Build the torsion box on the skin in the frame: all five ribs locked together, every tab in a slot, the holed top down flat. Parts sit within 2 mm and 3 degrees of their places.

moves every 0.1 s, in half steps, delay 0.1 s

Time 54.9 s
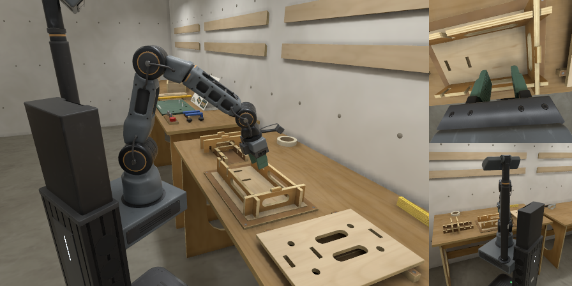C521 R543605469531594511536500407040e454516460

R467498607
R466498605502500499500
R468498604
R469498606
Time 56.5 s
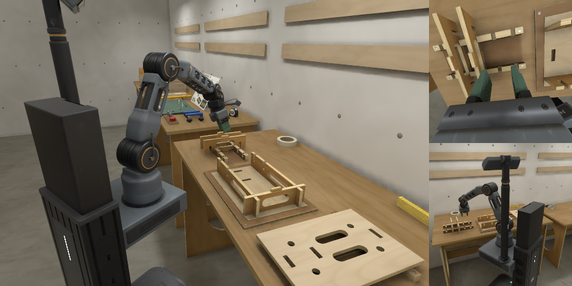C521 R514603561532594512535500406040e457523490

R491532567
R501536540
R505522518
R503508505
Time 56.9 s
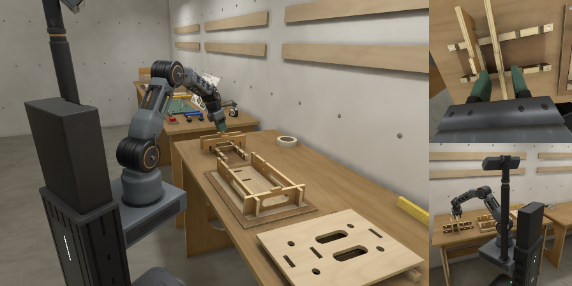C521 R512609576532594512535500406040e459531501

R500500500
hold
R500502500
R505516502
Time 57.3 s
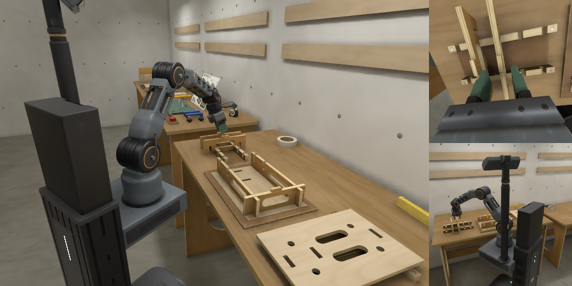C521 R512610577532594513535501406040e460531502

R512534505
R517548507
R519554506
R518550504
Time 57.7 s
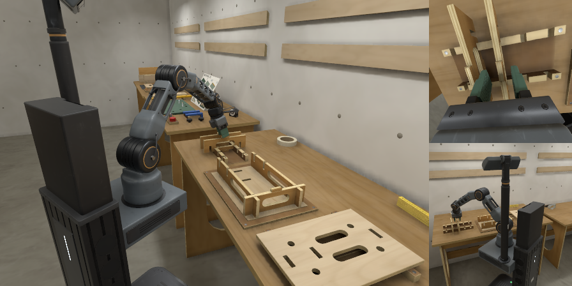C521 R515618578532594513535501406040e462534505

R514538504500500500460
R509524504
R504512503
hold
